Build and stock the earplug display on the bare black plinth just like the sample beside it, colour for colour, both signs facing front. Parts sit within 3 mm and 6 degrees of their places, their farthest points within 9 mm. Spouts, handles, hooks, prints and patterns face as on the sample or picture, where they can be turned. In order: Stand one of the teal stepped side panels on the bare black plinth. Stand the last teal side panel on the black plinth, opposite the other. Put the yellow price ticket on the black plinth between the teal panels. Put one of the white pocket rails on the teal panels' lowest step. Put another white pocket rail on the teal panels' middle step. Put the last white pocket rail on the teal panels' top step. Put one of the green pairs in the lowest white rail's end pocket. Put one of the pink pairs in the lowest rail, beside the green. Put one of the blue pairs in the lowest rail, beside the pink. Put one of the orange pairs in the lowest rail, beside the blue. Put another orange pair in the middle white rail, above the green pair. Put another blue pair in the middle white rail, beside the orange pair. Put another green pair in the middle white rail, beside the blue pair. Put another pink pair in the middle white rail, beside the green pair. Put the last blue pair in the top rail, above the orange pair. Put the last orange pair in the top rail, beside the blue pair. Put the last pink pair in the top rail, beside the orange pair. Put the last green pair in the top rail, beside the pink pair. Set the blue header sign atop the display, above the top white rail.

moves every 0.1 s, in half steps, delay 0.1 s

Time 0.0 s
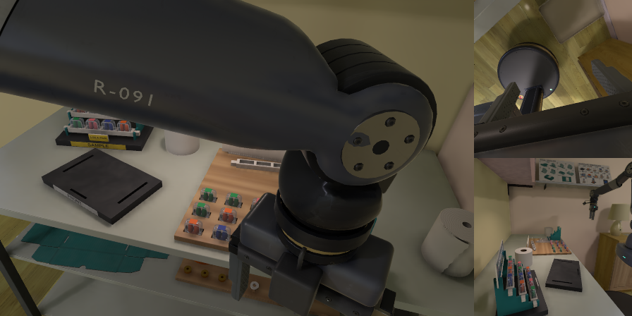C535 R515579297501600500586500450110e438489285

hold
B504500500
B515500500
R501500502 B530500500
B543500501
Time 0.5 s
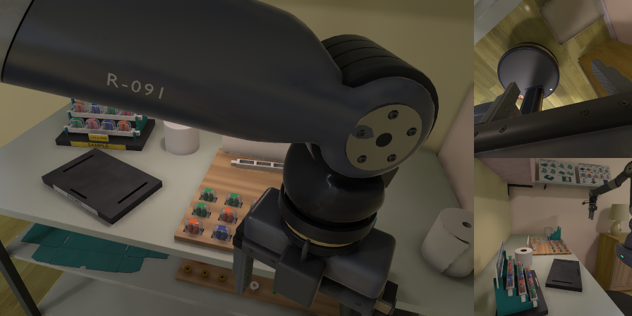C535 R518579302501600501586500450110e442489291

B552500501
B556500501
B558500500
B552500500
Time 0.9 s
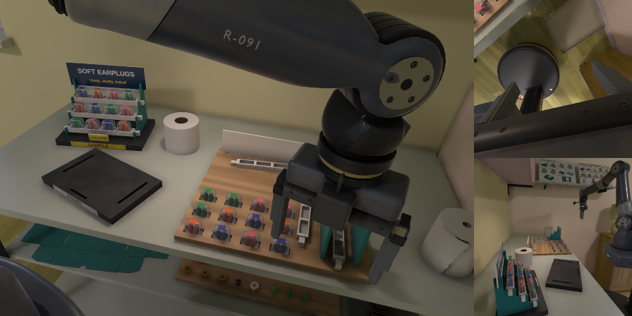C535 R531579324501600500587500450110e454489312

B543500500
B531500501
B517500501
hold
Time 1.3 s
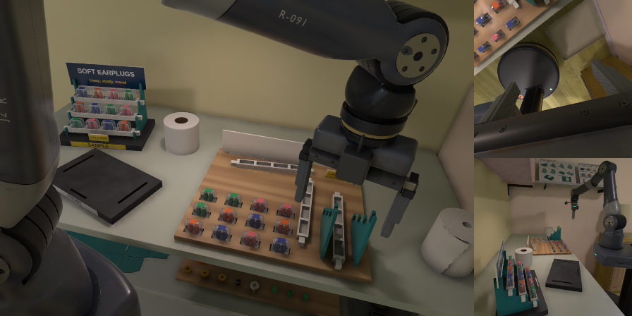C535 R538580337500600500587500450110e461489324

hold
hold
hold
hold
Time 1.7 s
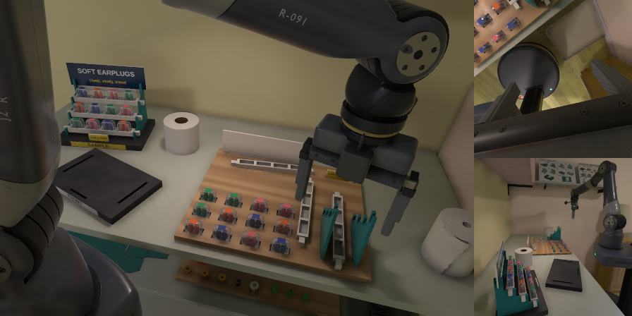C535 R538579336501600500587500450110e461489324

hold
hold
R504504512500498500460
R508508528500496500460
R516514548500490500460
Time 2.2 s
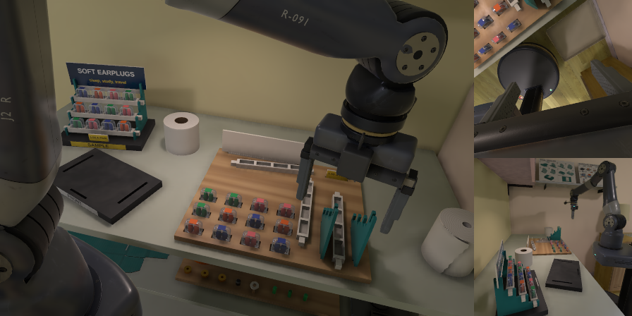C535 R539580339501600500587500451099e462490325

R522520567500484500460
R531526588500478500460
R536532601500472500460
R533536600500474500460
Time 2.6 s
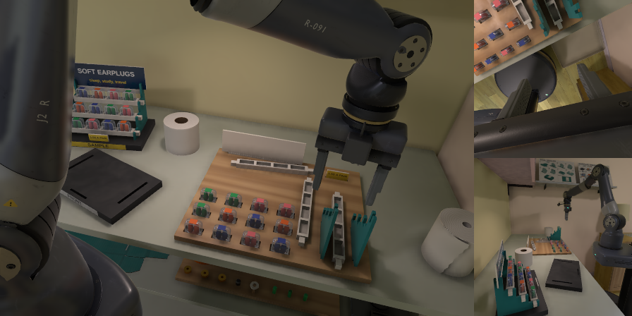C535 R545586358500600500594500467062e472495333

R529536589500478500460
R522534563500486500465
R512530535502494499500
R504516512502498499500
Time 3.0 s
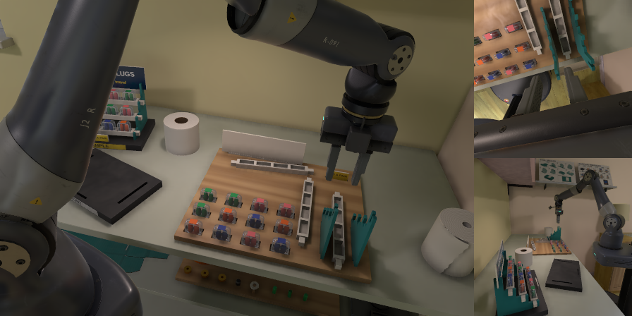C535 R550594372500600499597500477026e480501341

hold
hold
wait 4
R497498499
hold
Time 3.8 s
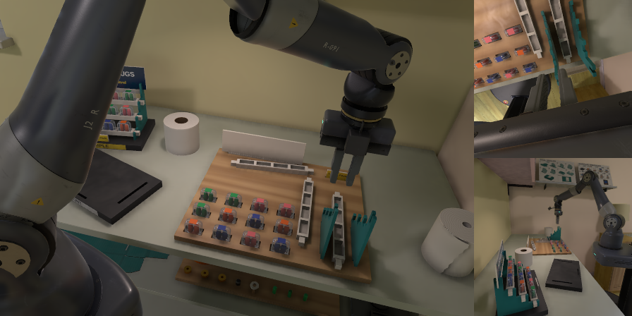C535 R550594372500600500597500477018e480501341

hold
R499500498
R500508500
R501522502
R500538504502500499500
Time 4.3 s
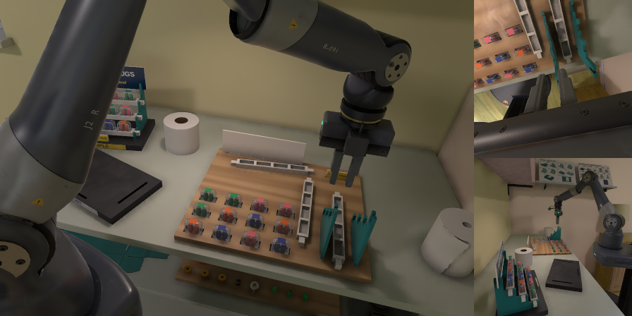C535 R550597373500600500597500477018e481502342

R501548506
R501548506
R501542506
R502528504
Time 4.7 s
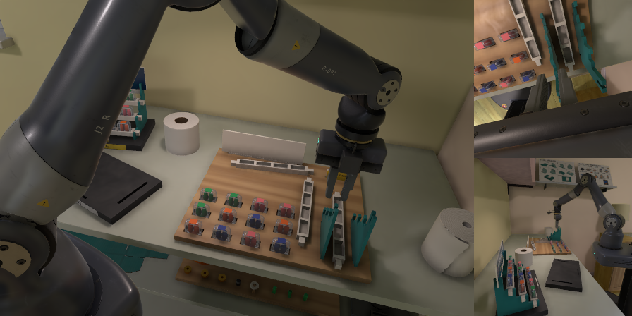C535 R551607374500600500597500477018e485505344

R500514500
R499500498502500499500
hold
hold
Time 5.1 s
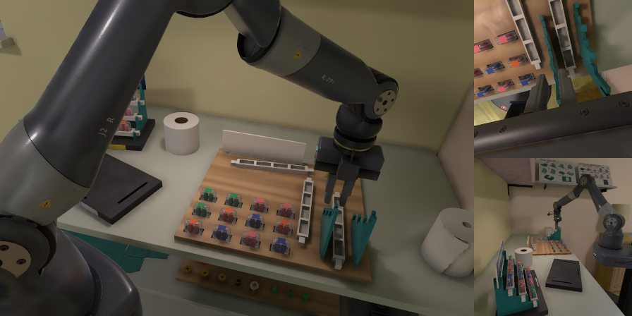C535 R551609374500600501597500477018e486506344

R500514500
R500532500
R497542499
R497542499
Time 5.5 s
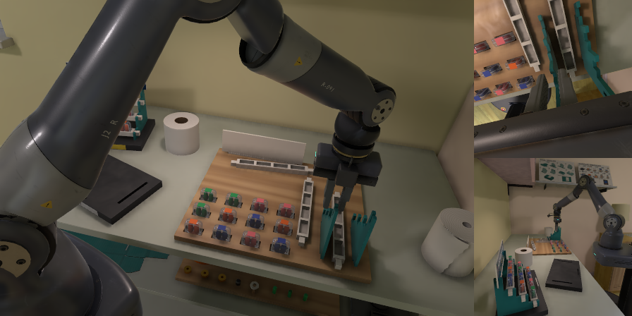C535 R551614374500600501597500477018e488508345

R499538498
R499530498500500500493
R500520500
R498510501500500500495
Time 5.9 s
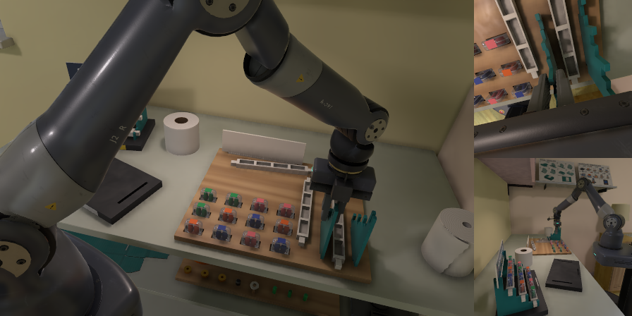C535 R551622374500600501597500477011e491511346

hold
R499500498499500498497
hold
R499500498500500500500
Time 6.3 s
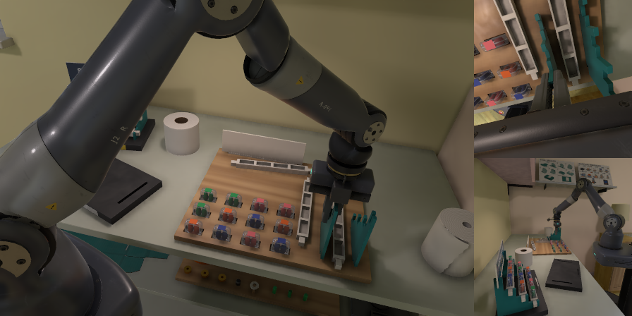C535 R551622374501600501597499478005e491511347

R499500498500500500504
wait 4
R499484498
R499466498
R498440501
R493424504500498500500
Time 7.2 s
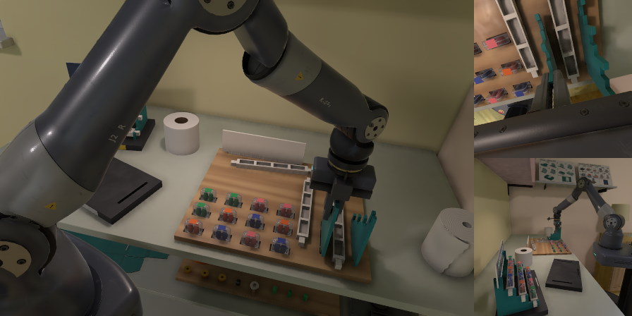C535 R551617374501600501597499478006e488508345

R474430511500492500500
R450448520500484500500
R416468533500472500500
R390486545500460500500
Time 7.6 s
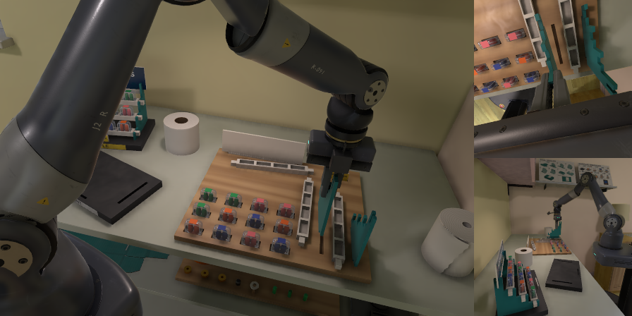C535 R543604378501600501599499487006e477500345

R383496549501450502500
R379496549499442503500
R380496548498438501500
R381496549501436502500
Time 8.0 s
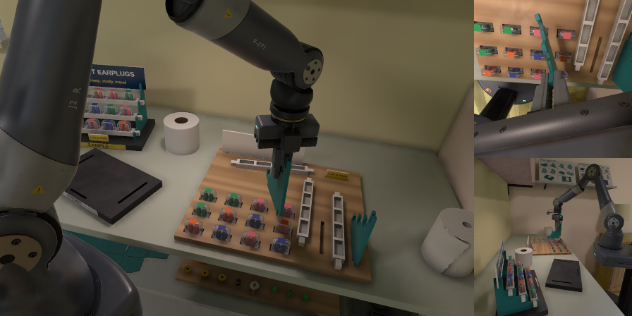C535 R517603388501600500596499527006e462494346

R387496547501434502500
R388496546501432502500
R394496543501432502500
R394496543501432502500
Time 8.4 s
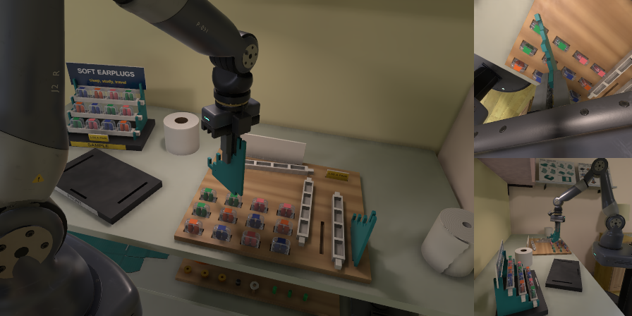C535 R492602399500600501571499570006e451490347

R396496544500432500500
R398498543498432501500
R396498544499432503500
R396496544501432502500
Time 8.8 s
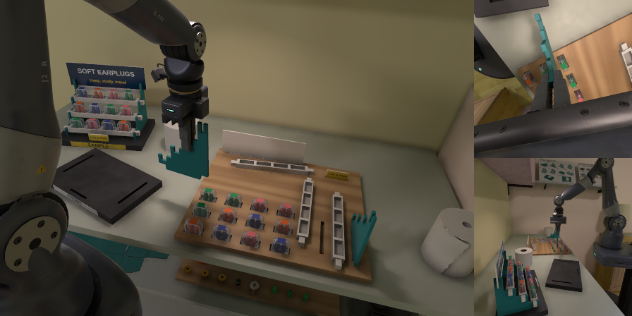C535 R469602408501600500527500596006e443490349

R395496545501432502500
R393496546501432502500
R388498548500432500500
R384496550500432500500
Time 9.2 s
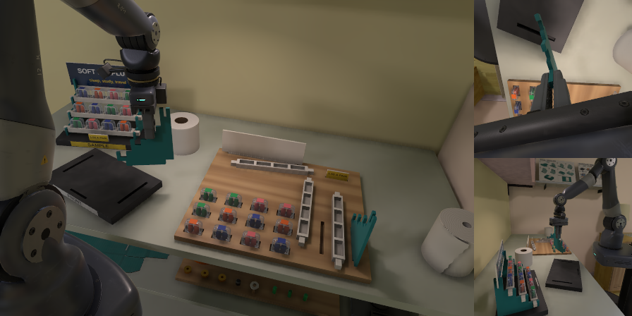C535 R445601418501600500476500597006e435491354

R382498551499434503500
R381498552499436503500
R379498553501442502500
R380498550501450502500
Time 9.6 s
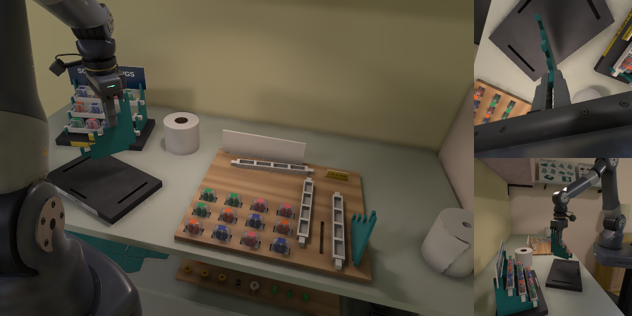C535 R419601429501600499432501574006e425495362

R402506541501462502500
R421518535501472502500
R452530521500486500500
R480536509500494500500
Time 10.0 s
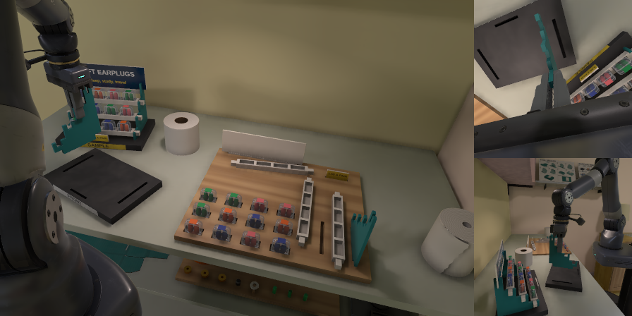C535 R398604437501600499415501553006e417501370

R496522502
hold
hold
hold
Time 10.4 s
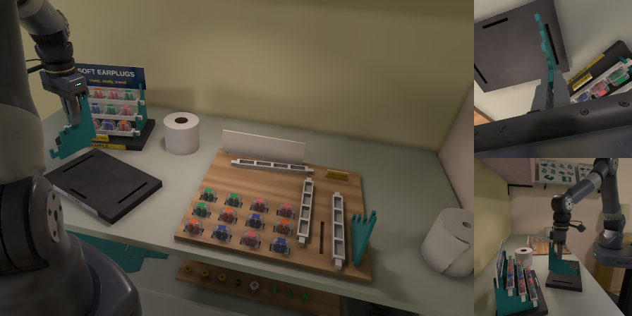C535 R397608438501600499415501552006e416502372

hold
R504498498
hold
R504498498
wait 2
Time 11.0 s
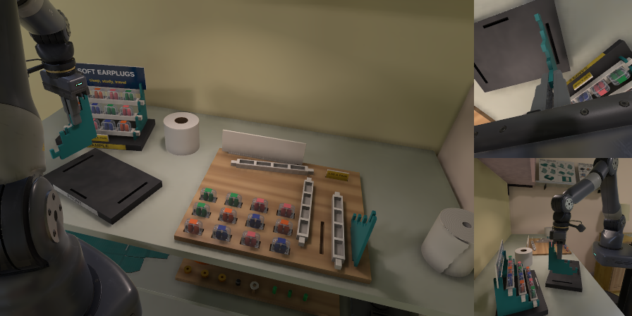C535 R398608438501600499415501552006e417502372

hold
R499508498
R497520499501500502500
R496528497
R496528497503500501500
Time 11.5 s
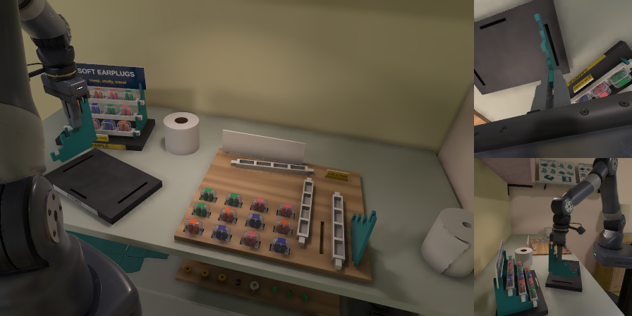C535 R397612438500600500415500552006e416503374

R496526497
R496520497
R499510498
hold
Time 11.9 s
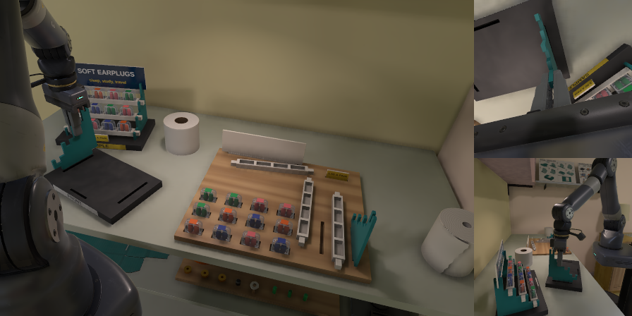C535 R396617438500600501415500552006e415505375

hold
hold
R501502497
R501504497
R502504499
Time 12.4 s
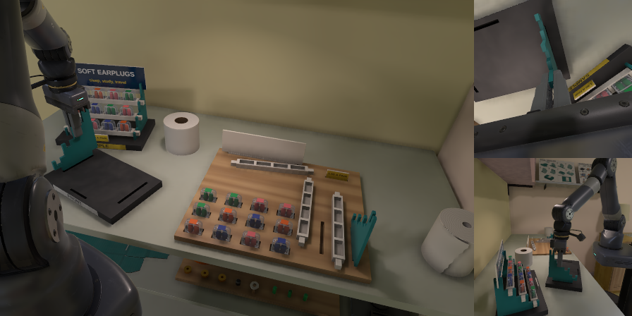C535 R396617438500600501415500552006e415505376

R500504500
R499508498
R501514497
R501516497
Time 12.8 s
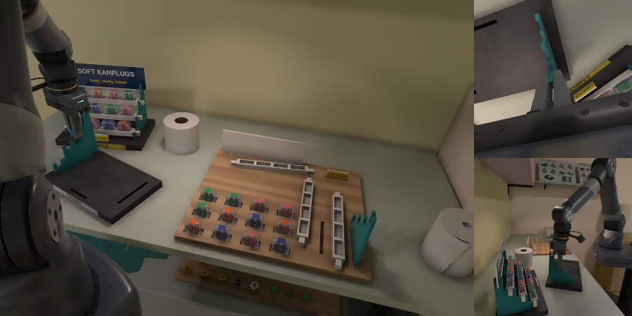C535 R396618438500600500415500552006e415506377

R501522497
R501518497
hold
hold
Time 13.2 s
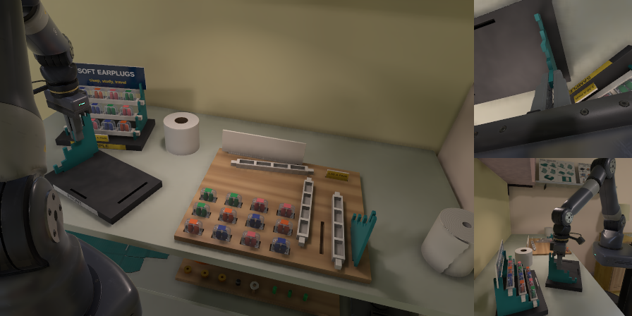C535 R396620438500600500415500552006e414506378

hold
R500514496
R500518496
R500520496
R500520496
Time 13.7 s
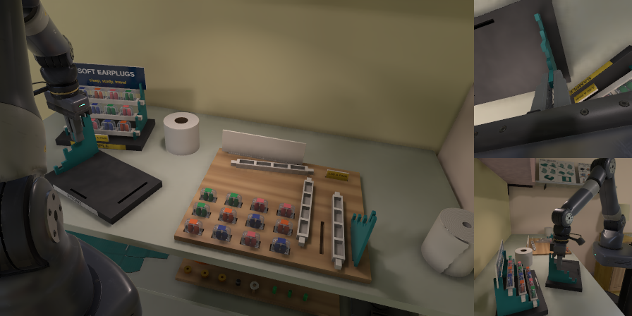C535 R396621438500600501415500552006e414507378

R500518496
R500518496
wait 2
R500522496
R500526496
R500528496
hold
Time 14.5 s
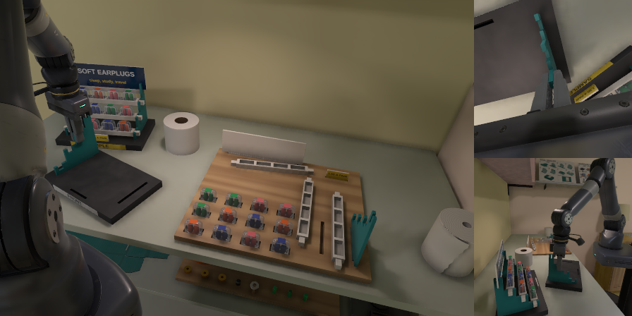C535 R396621438500600500415500552006e414507378

hold
R501520497
R501512497
R501506497501502502500
R501502497501502502510
R499500498500500500507
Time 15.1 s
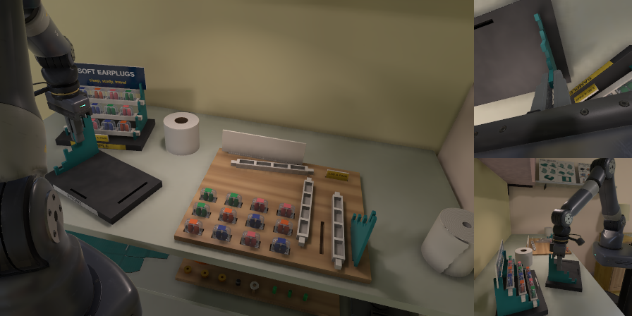C535 R396621438500600500415499552006e415507378

hold
hold
hold
hold
R502486499
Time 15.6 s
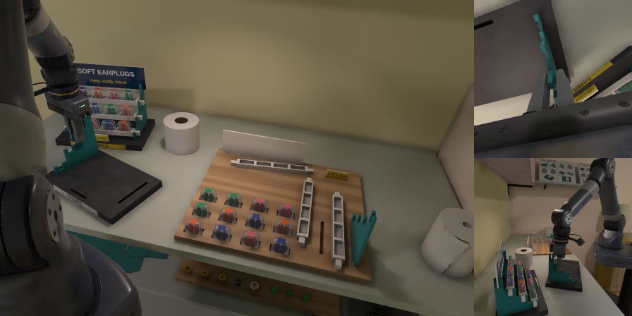C535 R396621438500600500415500552013e414507378

R499468498
R499444498
R502426499502502499500
R517426493500506500500
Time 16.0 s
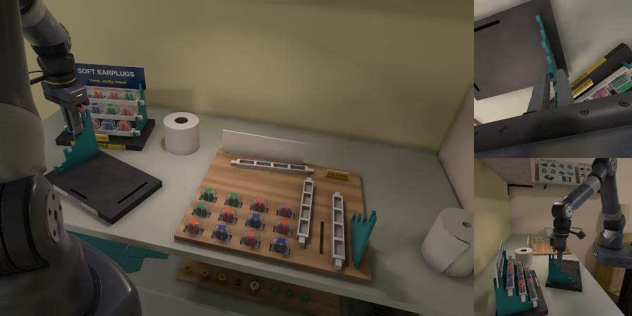C535 R396610438500600501415500553013e416502373

R537436485500510500506
R569460472500520500500
R597482460500530500500
R612492454500538500500
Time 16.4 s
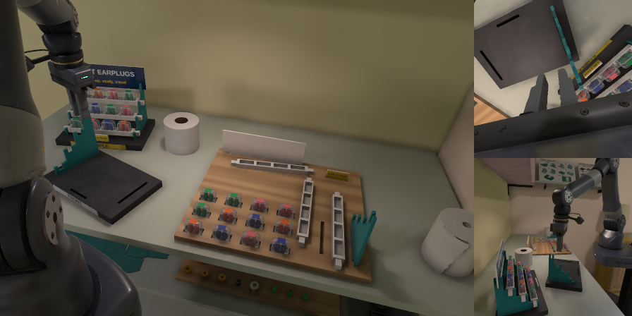C535 R410601433500600501424499565019e423496364

R619494451500544500500
R620494452500550500500
R619494451498554501500
R619494451499558498500
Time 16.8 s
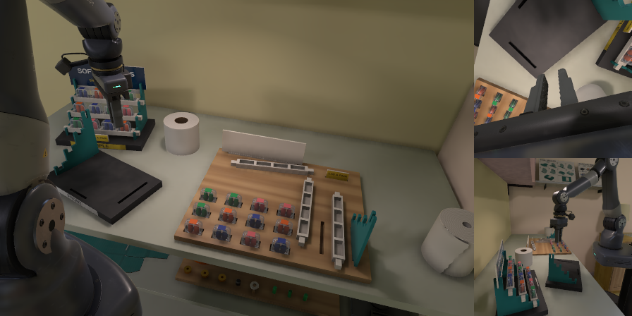C535 R436600422499600501453499588019e433491355

R621496451499562498500
R620496452499564498500
R618494453499566498500
R618494453500566500500
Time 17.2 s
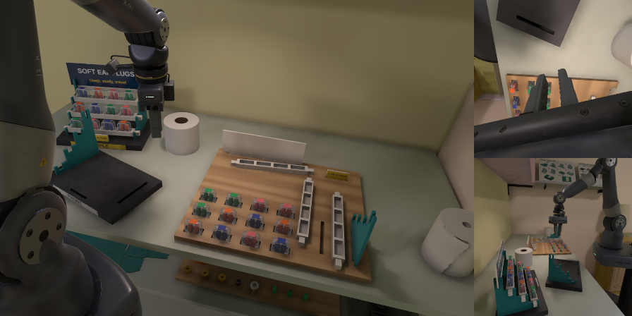C535 R462599412499600501500499600019e441489349

R616496454500566500500
R618496453499568498500
R614496455499566498500
R614496455499564498500
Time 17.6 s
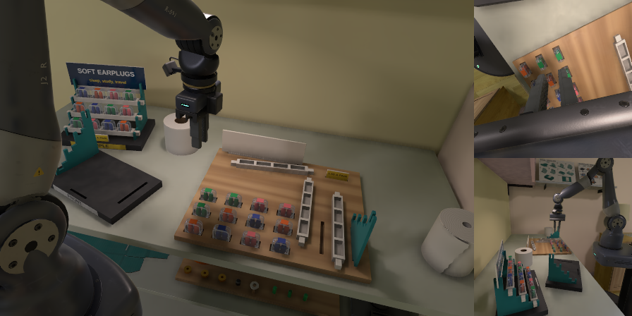C535 R487598402499600501549499587019e449490346

R614496455499566498500
R620496452499568498500
R620496452499566498500
R620496452500564500500
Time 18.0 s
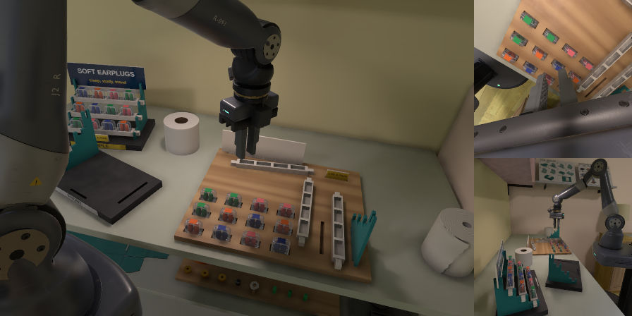C535 R513597392500600501585499553019e460492345

R618496453500560500500
R621496451499558498500
R621496451499554498500
R618496453499550498500
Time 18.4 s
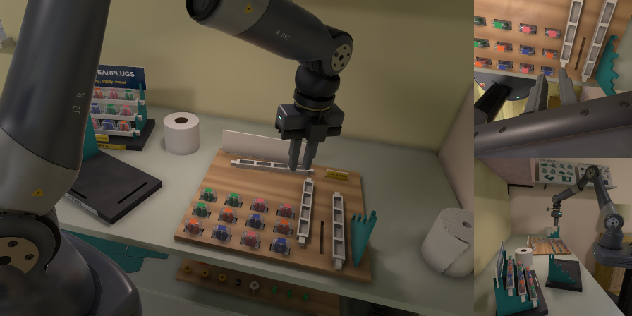C535 R539596382500600501599500512019e475499344

R618498453499546498500
R606500457499538498500
R595508461499530498500
R564534475499518498500
